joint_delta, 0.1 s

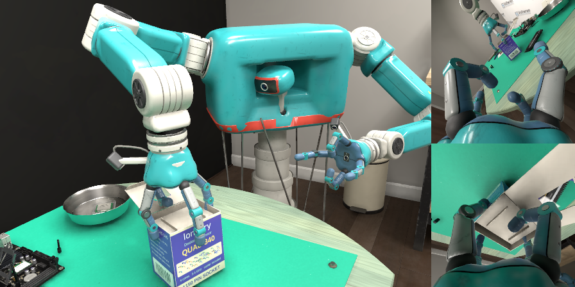R joints 97 61 -105 71 -67 71 86, 568 -374 103, 0 0 -100, -46 89 0, 92, tips 0 -39 127, 19 0 91, 0 66 123, -65 0 123. L joints 42 35 -60 106 -139 2 -81, 446 -51 109, 35 -94 0, -94 -35 1, 122, tips 0 69 123, 20 0 91, 0 -66 124, -20 0 91. Torso joints 343. Camera 1052 -387 390, -93 17 -31, 19 98 -5

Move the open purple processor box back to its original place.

R495498500500498495501485t500519496i500500500m500476502r499500500 Lt500501500i500500500m500500500r500500500
